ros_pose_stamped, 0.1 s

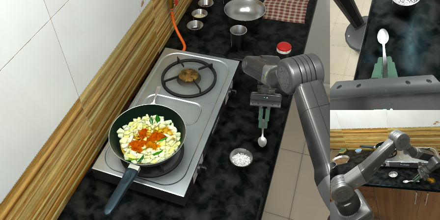R 597 -85 16, -53 37 -76, 57 82 0, 9. Camera -176 535 1172, 65 -20 -74, -39 -92 -9
pose: {position: {x: 0.5974, y: -0.0848, z: 0.0156}, orientation: {x: -0.279, y: -0.897, z: -0.102, w: 0.328}}
gripper: {position: 0.0093}

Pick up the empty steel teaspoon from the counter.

pose: {position: {x: 0.5972, y: -0.0846, z: 0.0198}, orientation: {x: -0.279, y: -0.897, z: -0.101, w: 0.328}}
gripper: {position: 0.0001}
